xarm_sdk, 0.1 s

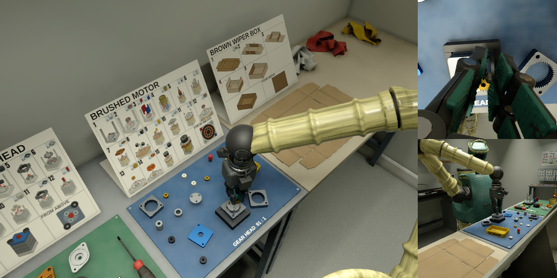R 554 -140 79, 1 1 -100, -5 -100 -1, 14. Camera 113 147 890, 61 -28 -74, -40 -92 1
arm.set_servo_cartesian([554.0, -140.4, 78.6, -179.6, -0.5, -2.6])
arm.set_gripper_position(103)

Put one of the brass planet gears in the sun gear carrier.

arm.set_servo_cartesian([553.8, -140.4, 78.8, -179.6, -0.5, -2.6])
arm.set_gripper_position(80)
